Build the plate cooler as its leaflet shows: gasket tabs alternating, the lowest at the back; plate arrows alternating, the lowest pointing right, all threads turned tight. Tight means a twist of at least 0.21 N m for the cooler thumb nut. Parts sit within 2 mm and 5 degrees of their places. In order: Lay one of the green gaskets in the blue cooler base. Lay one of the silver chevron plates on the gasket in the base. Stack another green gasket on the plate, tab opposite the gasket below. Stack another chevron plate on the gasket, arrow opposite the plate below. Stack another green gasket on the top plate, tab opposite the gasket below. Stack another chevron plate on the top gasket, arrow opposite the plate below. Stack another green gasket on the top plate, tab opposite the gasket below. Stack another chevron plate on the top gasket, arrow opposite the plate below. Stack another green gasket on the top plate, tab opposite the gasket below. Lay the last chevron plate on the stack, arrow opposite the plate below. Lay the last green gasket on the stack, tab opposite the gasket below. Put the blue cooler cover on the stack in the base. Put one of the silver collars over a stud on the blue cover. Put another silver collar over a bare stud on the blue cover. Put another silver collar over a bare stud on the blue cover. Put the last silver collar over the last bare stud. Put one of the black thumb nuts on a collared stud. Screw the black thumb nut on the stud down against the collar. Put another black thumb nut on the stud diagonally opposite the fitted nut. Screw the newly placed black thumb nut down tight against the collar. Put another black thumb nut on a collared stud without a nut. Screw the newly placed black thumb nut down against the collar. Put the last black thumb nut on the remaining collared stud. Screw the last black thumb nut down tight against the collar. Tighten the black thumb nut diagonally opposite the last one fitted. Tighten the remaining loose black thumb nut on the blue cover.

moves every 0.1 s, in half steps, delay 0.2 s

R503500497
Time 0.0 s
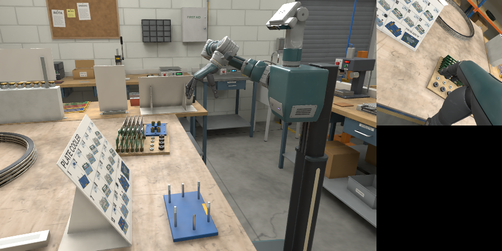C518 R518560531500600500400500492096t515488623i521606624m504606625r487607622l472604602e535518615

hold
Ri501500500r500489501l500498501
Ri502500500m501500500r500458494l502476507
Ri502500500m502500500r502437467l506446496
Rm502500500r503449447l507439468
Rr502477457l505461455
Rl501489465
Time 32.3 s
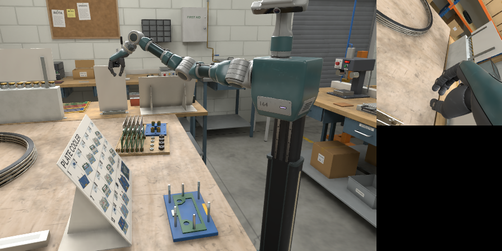C518 R406549622493598519400495492013t515533625i523561626m506561626r490541566l478539560e503538593

hold
hold
R504536499
R503576497
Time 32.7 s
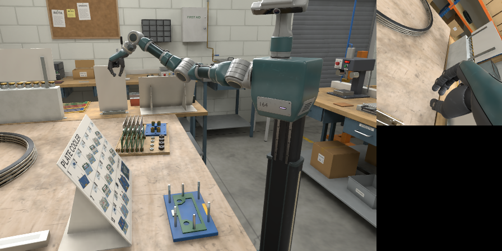C518 R406549622494598519400495492013t515533625i523561626m506561626r490541566l478539560e502540592

R504598502
R503596500e525536512
R504594499
R503594497
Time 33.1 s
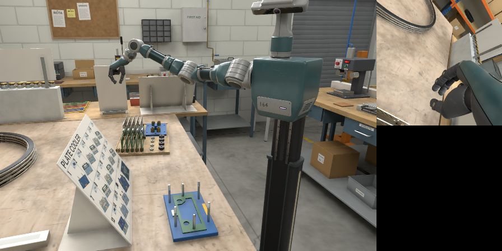C518 R406562622494598520400495491013t515533625i523561626m506561626r490541566l478539560e507544596

R503594500
R501594499
R503594497499502501500e506526497
R504588499e503528494
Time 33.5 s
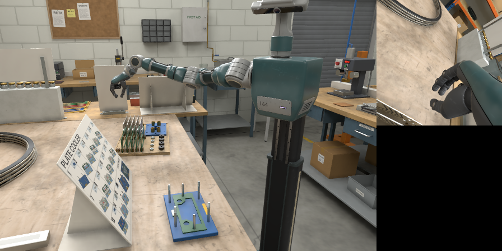C518 R406582622494598519400495491013t515533625i523561626m506561626r490541566l478539560e512551598

R504556499
hold
hold
hold
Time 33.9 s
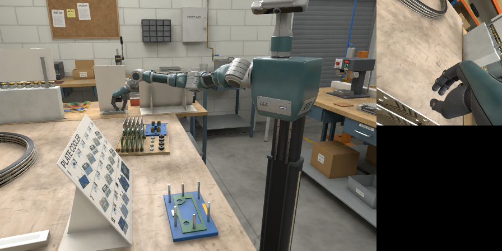C518 R406599622494598519400495492013t515533625i523561626m506561626r490541566l478539560e514556598

hold
hold
R503494497e492494494
R503482497e493480496
R504464496e493464496
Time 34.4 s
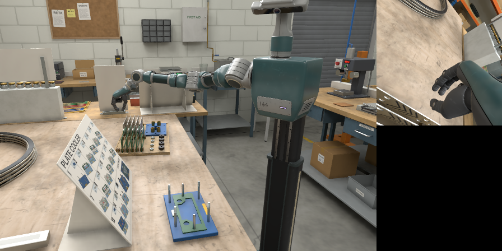C518 R406599622493598519400495492013t515533625i523561626m506561626r490541566l478539560e514556598

R504450496e492452497
R504442496e492448497
R503446497e492450497
R503456497e490458495
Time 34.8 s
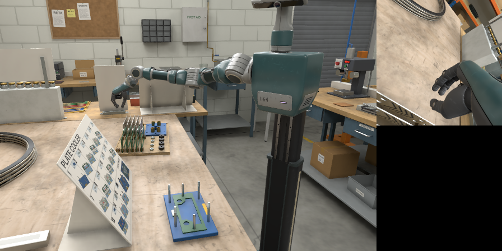C518 R406593622493598519400495492013t515533625i523561626m506561626r490541566l478539560e514550598

R503464497e492460494
R503472497e493462496
Re493476496
hold
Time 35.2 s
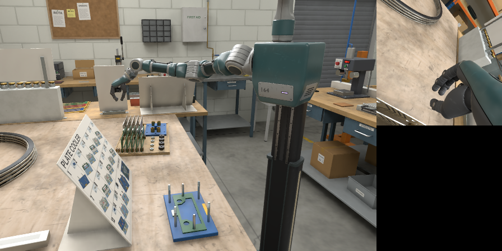C518 R406583622493598519400495492013t515533625i523561626m506561626r490541566l478539560e514541598

hold
hold
hold
B499499502
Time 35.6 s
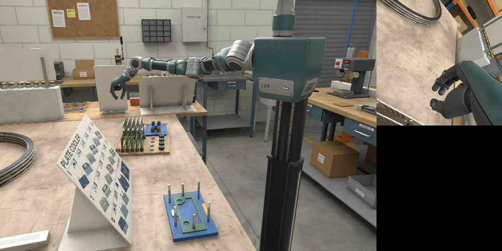C518 R406582622493598519400495492013t515533625i523561626m506561626r490541566l478539560e514538598

B496497510
B491492523
B486486539
B481481553
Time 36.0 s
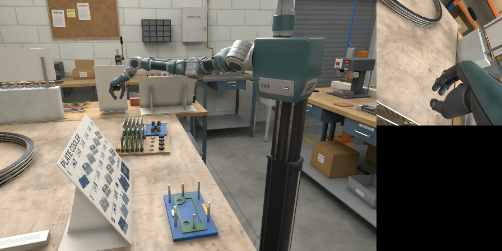C518 R404582619493598519401495490013t515533625i523561626m506561626r490541566l478539560e513538598

B477477564
B474474572
B473472576
B473472577
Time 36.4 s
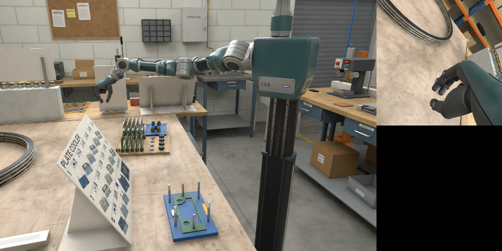C518 R389582599490598517403495475013t515533625i523561626m506561626r490541566l478539560e501538595

B474473574
B476475568
B479478559
B483483547
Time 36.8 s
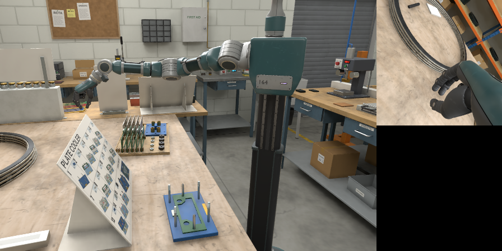C518 R373582568487598515411495454013t515533625i523561626m506561626r490541566l478539560e484538588

B488488533
B494494518
hold
hold
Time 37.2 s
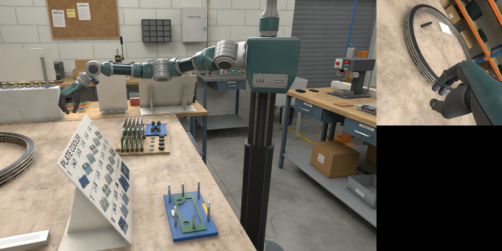C518 R367582549485598513418495444013t515533625i523561626m506561626r490541566l478539560e473538582

hold
hold
hold
R504452502
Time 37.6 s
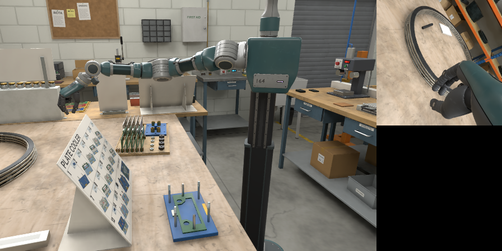C518 R368582548485598513418495443013t515533625i523561626m506561626r490541566l478539560e473538582

R506406500
R507380496
R507384496
R506384497
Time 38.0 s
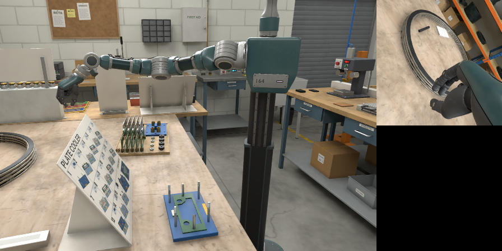C518 R367570549485598513418495444013t515533625i523561626m506561626r490541566l478539560e472536582

R504386499e477462464
R504386499e473460454
R504394499
R506432497
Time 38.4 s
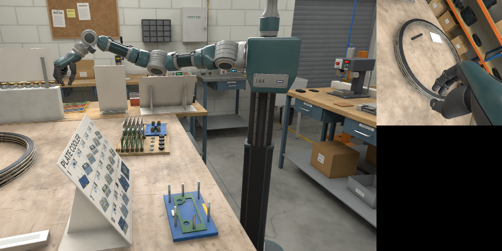C518 R368546548485598513418494444013t515533625i523561626m506561626r490541566l478539560e469529578

hold
hold
hold
R503498500
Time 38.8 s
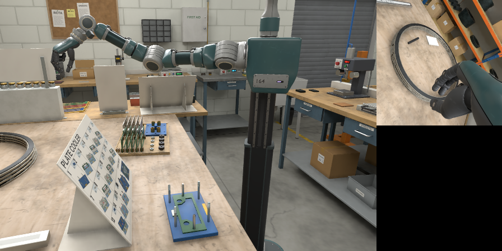C518 R368534548485598513417495444013t515533625i523561626m506561626r490541566l478539560e466524572

hold
B498500504
B492498516
B484495534
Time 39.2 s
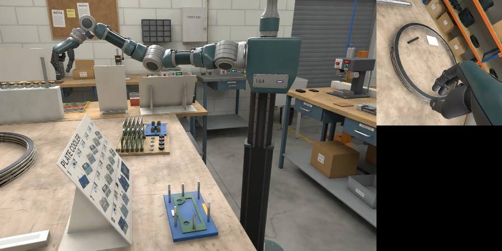C518 R367534548485598513417495444013t515533625i523561626m506561626r490541566l478539560e466523572

B476491551
B470489563
B467488568
B467488569
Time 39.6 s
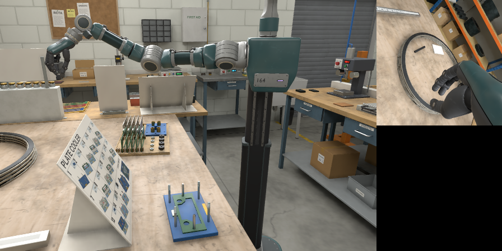C518 R368534532484598512424495435013t515533625i523561626m506561626r490541566l478539560e464523567

B470489563
B475491552
B483494536
B492497519
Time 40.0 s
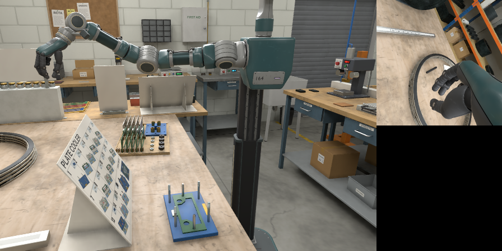C518 R373534504482598508438495422013t515533625i523561626m506561626r490541566l478539560e460523557

hold
hold
hold
hold
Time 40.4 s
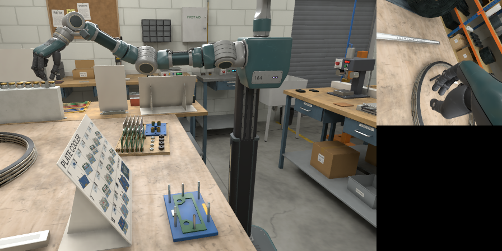C518 R375534497481598507442495419013t515533625i523561626m506561626r490541566l478539560e459524553

hold
R515508530502484496500
R527518555504470493500
R532522572506462492500
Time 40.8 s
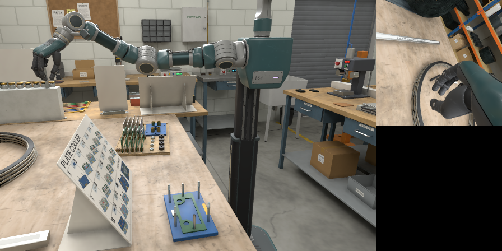C518 R375534497481598507442495419013t515533625i523561626m506561626r490541566l478539560e459523553

R533522573507462490500
R534522572506462489500
R534522572506462489500
R536522573506462489500
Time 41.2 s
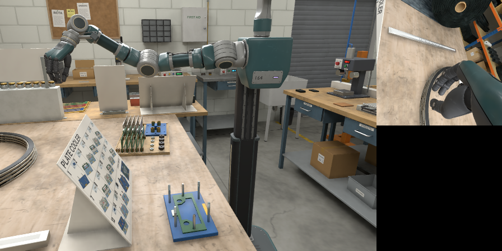C518 R381539511486599507466502406013t515533625i523561626m506561626r490541566l478539560e460528559

R537524575507462490500
R537524578507462490500
R538524579507462490500
R538526579509462489500
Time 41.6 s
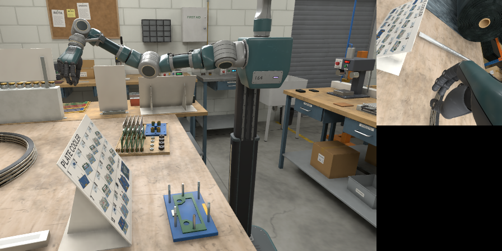C518 R388544527491599508493508401013t515533625i523561626m506561626r490541566l478539560e461530564

R540526578507462488500e505480531
R540526578506462489500e506472544
R540528581507462490500e510470548
R541528582507462490500e514464550
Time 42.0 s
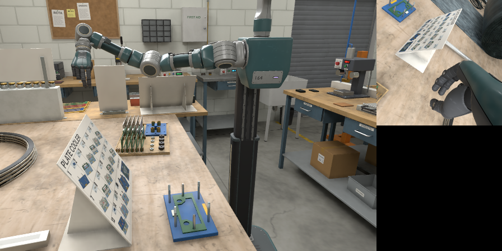C518 R395549543497599511521512403013t515533625i523561626m506561626r490541566l478539560e462529571

R540530581507464490500e515458549
R540532581507464490500e514456541
R541534579507462490500
R540536578506462489500
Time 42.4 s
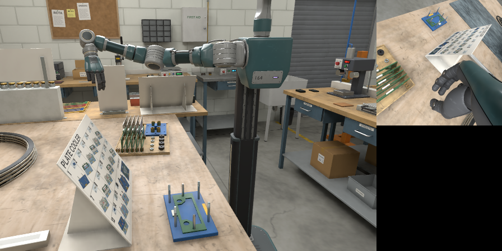C518 R403555561500599516547514413013t515533625i523561626m506561626r490541566l478539560e465523584

R539538576506462489500
R540540578507462490500e509460516
R541542576507462490500e509470513
R540544578507462490500e504484507
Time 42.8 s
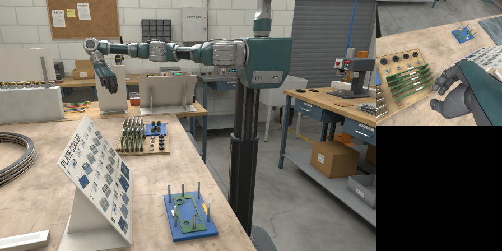C518 R411563578503598520570512430013t515533625i523561626m506561626r490541566l478539560e469517592

R539546573507462490500e505490506
R537550572507462490500e503492503
R537554572507462490500e504498504
R536556571507462490500
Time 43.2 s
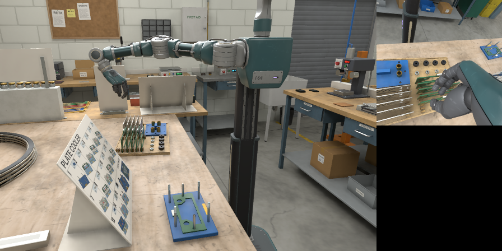C518 R418572595504596526587509452013t515533625i523561626m506561626r490541566l478539560e472512596

R537560569507462490500
R536564568507462490500
R535566566507462490500
R533568562507462490500
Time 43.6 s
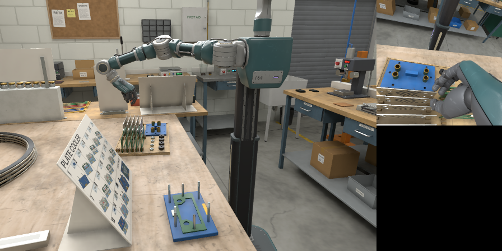C518 R425585611503595531597504477013t515533625i523561626m506561626r490541566l478539560e474512600

R531566556507464490500
R520542533504478493500
R510516510501492499500
hold
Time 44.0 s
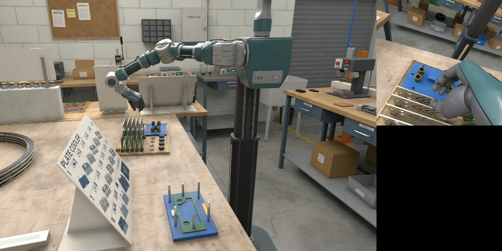C518 R431599624502593536600497503013t515533625i523561626m506561626r490541566l478539560e477517604

hold
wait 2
R504496496
R503496494
hold
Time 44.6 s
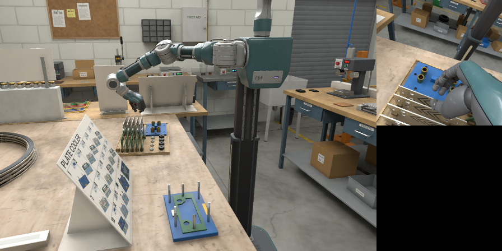C518 R431599624501593536600497504013t515533625i523561626m506561626r490541566l478539560e477518604

hold
hold
R518522499500502497500
R530546500499504493500
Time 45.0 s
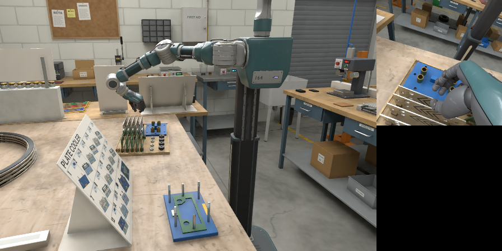C518 R431599624501593536600497504013t515533625i523561626m506561626r490541566l478539560e477518604

R526550498500504494500
R511540498
R504534499
R503532497
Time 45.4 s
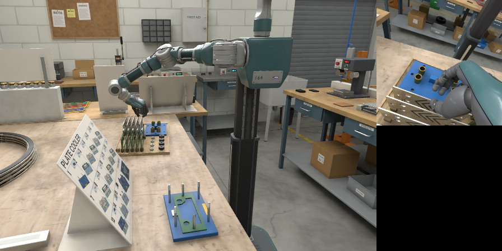C518 R435607624505593536600493502013t515533625i523561626m506561626r490541566l478539560e477523604

R504524499
R504516499
R504508499
hold
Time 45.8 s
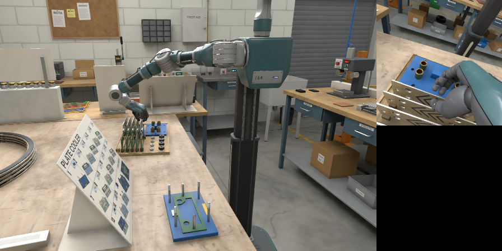C518 R435614624505593536600493502013t515533625i523561626m506561626r490541566l478539560e476529602

Rt500499500
Rt500503500i500496500m500497500
Rt500505500i500494500m500494500
Ri500494500
Rt500505500i500493500m500494500
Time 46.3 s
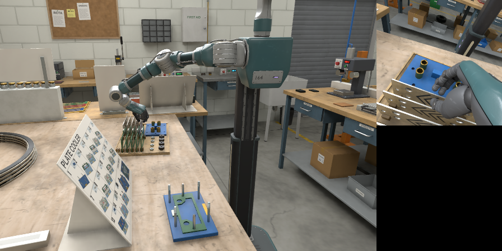C518 R435614625505593536600493502011t515534624i523560626m506561626r490541566l478539560e476530602

Rt500505500i500494500m500494500
R502498496i500497499m500497499
R499496496t501507498i499496498m500497498r500500499l500500499
R500484497499500501500t501514494i499495497m500495496r500500497l501500497
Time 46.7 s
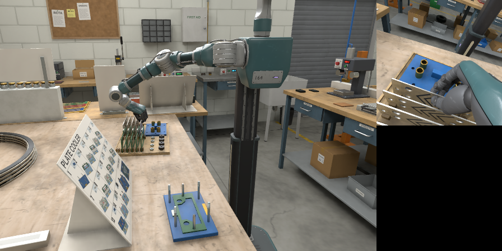C518 R435614624505593536600493502000t515539625i524553627m506554626r490541566l478539560e476530602

R501466499t502519492i498494497m500493496
R503440500t502518492i498493496r500500497l501501497e500454506
R504420502r500500497l501500497
R506406497t503517493
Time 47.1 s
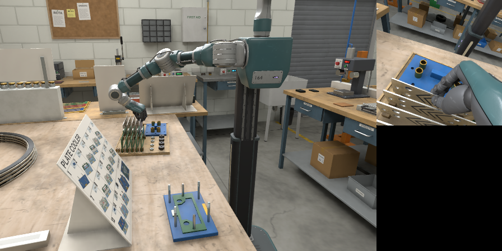C518 R434610624505593535600494502000t514540624i523551626m507553625r490541563l479539557e477524603

R506408497r500500497l500500498
R504440499
R503476497r500500497l500500498
hold
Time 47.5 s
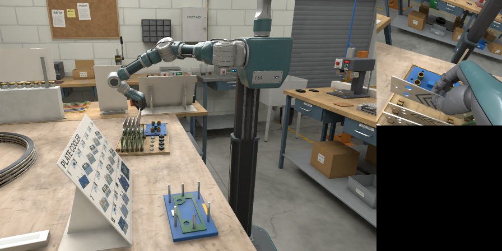C518 R435594624504593536600494502000t515541624i523552625m507553625r491540560l479539555e479514606

Rr499501498l500501498
R504496499
R504482493
R503468483500500503500t503516494m499493496r500501499l500501499e495470489
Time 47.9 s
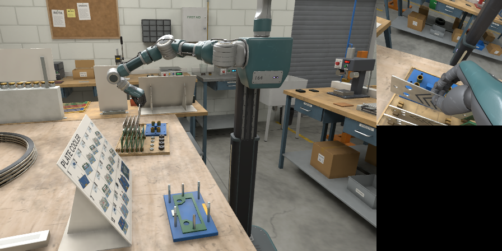C518 R434591624505593535600494502000t515541624i523552625m507553625r490540558l479540553e479512606

R497470450500498508500e489458480
R493478419497498514500e495462483
R493486396495498518500r500502499
R498488392497498520500
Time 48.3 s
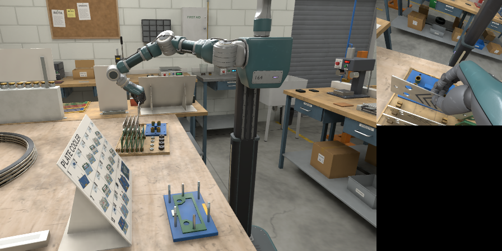C518 R434587620502593536600497502000t515541624i523552625m507553625r490542556l478541551e479506605

R501492390497498520500
R504494387494498520500
R507496387494498520500
R511498389495498518500
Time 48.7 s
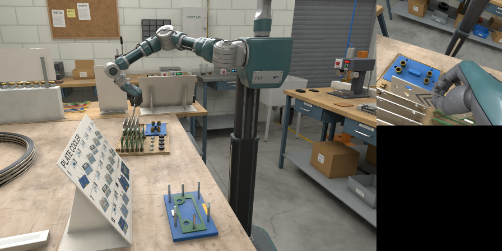C518 R432585599489594533599511504000t515541624i523552625m507553625r490543556l478541551e479500603

R515500390495498518500
R518502387495498518500
R522504389494498520500
R525506389495498518500t504516493i499493497
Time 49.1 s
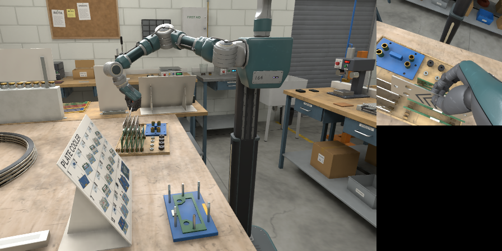C518 R432585576475592530597524506000t515541624i523552625m507553625r490543556l478541551e477499600

R528508392495498518500
R530510392495498518500
R533510392495498518500
R536510392495498518500
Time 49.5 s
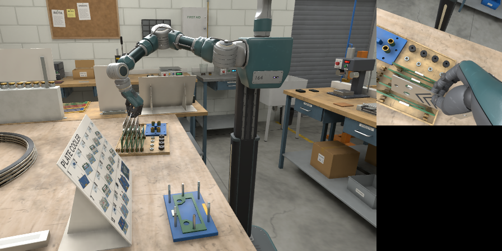C518 R436586553462589527593537506000t515541624i524553625m507553625r490543556l478541551e472499593

R540512394495498518500
R542514395495498518500
R544514398495498518500e471530428
R547516398494498517500e474534428
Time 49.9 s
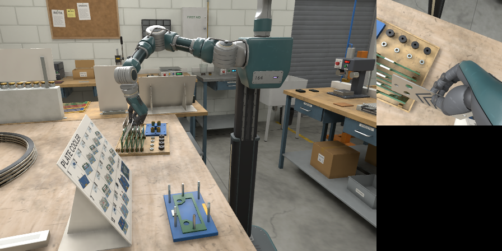C518 R442589531450583524586550506000t516541624i524553625m507553625r490543556l478541551e466501582

R549516400494498517500e477534420
R551516403497498517500e480538414
R554516406497498517500
R555518404495498518500
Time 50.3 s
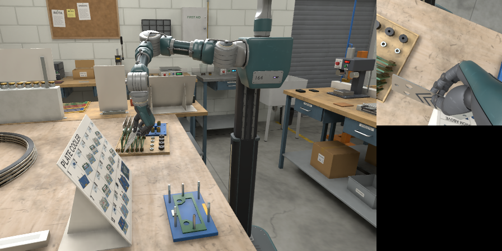C518 R450592509439577520579561506000t516541624i524553625m507553625r490543556l478541551e461507567

R558518407495498518500
R561518407495498518500
R564518410495496518500
R565520414497496520500
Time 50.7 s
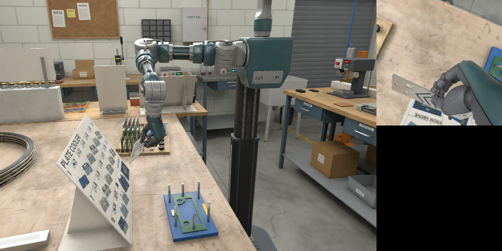C518 R461596489430569518571571505000t516541623i524553625m507553625r490543556l478541551e459516548

R566520416497498520500
R569520416495498518500
R572520419495498518500
R575520422495498518500e556536399
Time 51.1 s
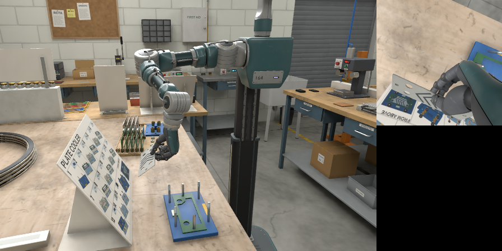C518 R473600469420559514560580505000t516541623i524553625m507553625r490543556l478541551e463526526

R577520425497496520500e564526399
R580516425497496520500
R584518429495498518500
R584520432494498520500
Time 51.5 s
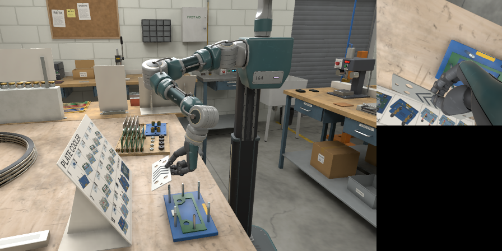C518 R487604452413548511549587503000t516541623i524553625m507553625r490543556l478541551e475533505

R581520438494496520500
R575518446497496517500
R553520466497498511500t504516494i498492497m498492496
R527522485
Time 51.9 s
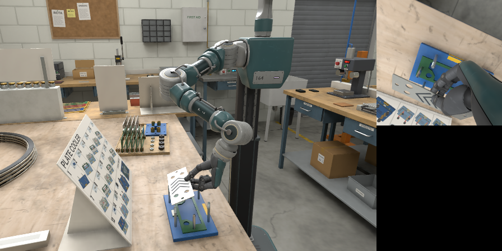C518 R504608437407535509536593501000t516541623i524553625m507553625r490543556l478541551e492540488

R507516499
Rm500493497
hold
hold
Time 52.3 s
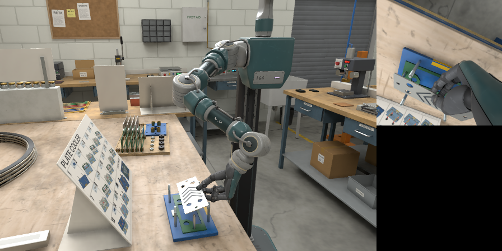C518 R511612431405531508531595500000t516541624i524553626m505553625r490543556l478541551e501544483

hold
hold
R501498504
R500498506
hold
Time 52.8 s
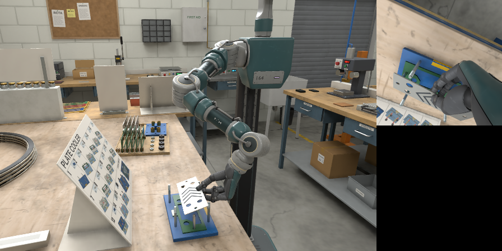C518 R511612431405531507531595500000t516541624i524553626m506553625r490543556l478541551e501544483

hold
hold
R493508504507494513500
R486516505512488524500
